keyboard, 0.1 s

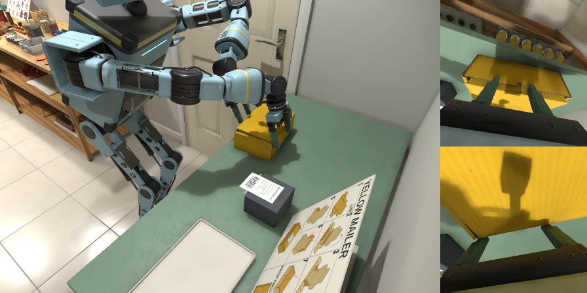R 232 640 834, 26 95 -16, 52 1 85, 110. L 96 624 953, 39 89 -22, 51 -1 86, 60. Base. Camera 715, 0 64 77, 100 0 0

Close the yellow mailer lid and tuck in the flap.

L> d1 r3 s1
